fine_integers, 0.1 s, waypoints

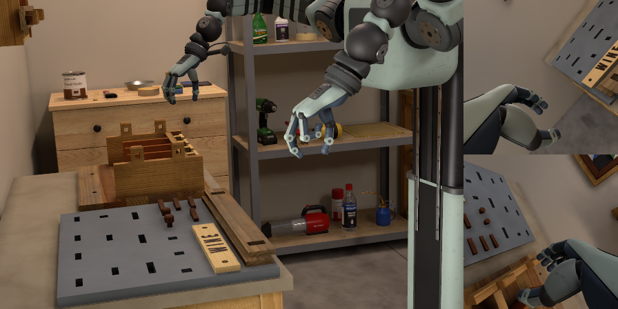R 468 -351 274, 1 0 -100, 98 18 1, 52, tips 13 7 105, 18 73 106, 3 71 105, -10 70 102. L 473 346 269, 0 0 -100, -98 19 0, 35, tips 13 -16 104, 20 -63 105, 5 -63 105, -8 -34 55. Base. Camera 1040 1363 540, -37 -90 -23, -92 39 -5
46771,-35100,27383,20142,24078,90,5247,1258,695,10458,1768,7254,10579,343,7149,10538,-1039,7020,10214,47330,34623,26926,-20012,24160,3,3456,1275,-1583,10411,1981,-6264,10530,519,-6333,10538,-824,-3390,5502,0,0,0

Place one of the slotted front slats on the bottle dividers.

46777,-35051,27402,20153,24066,198,8060,1253,-1026,10359,1952,8931,10448,548,8929,10549,-804,3259,5845,47339,34669,26915,-19947,24206,5,3442,1198,-1635,10408,1977,-6215,10530,516,-6266,10535,-815,-3377,5415,-9,10,1
